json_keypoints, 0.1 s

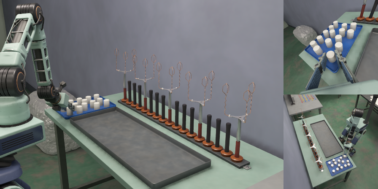R 487 300 49, 68 42 -60, 52 -85 0, 32. Base. Camera -505 -1156 696, 70 64 -32, 67 -74 -2
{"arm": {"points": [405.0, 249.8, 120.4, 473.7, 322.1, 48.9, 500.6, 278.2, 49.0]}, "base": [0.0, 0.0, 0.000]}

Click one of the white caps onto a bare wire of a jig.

{"arm": {"points": [406.4, 246.5, 155.4, 483.8, 304.8, 83.9, 494.3, 287.4, 83.9]}, "base": [0.0, 0.1, 0.000]}
